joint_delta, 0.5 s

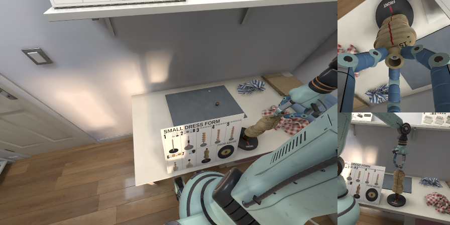R joints 61 7 108 7 62 -95, 205 -362 310, 0 -1 -100, 86 51 -1, 23, tips 0 -18 146, 18 10 146, -16 10 146. Torso joints 285. Base. Camera 42 194 725, 55 -13 -82, -22 -97 0

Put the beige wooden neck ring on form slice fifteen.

R496514521502465499486t500505498i491496496m506496497 B500500500
